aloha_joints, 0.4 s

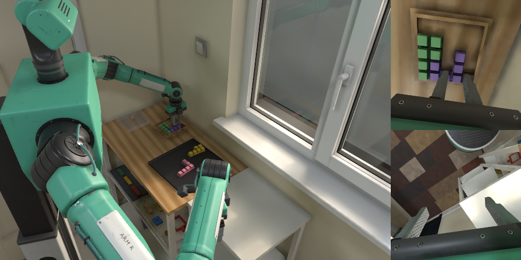R joints 48 56 -61 126 -112 96 -117, 440 -235 294, 0 0 -100, 0 100 0, 110. L joints 27 64 -51 69 73 -63 -68, 498 639 58, 0 1 -100, 93 37 1, 29. Torso joints 851. Base. Camera 231 -841 1129, 20 77 -60, 97 -25 0
[0.475, 1.118, -0.898, 1.207, 1.269, -1.091, -1.179, 0.26, 0.843, 0.980, -1.066, 2.207, -1.950, 1.684, -2.040, 1.00, 0.851, 0.000, 0.000, 0.000]

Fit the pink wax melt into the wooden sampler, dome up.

[0.476, 1.119, -0.943, 1.424, 1.173, -1.122, -1.315, 0.72, 0.843, 0.979, -1.066, 2.206, -1.950, 1.684, -2.041, 1.00, 0.851, 0.000, 0.000, 0.000]
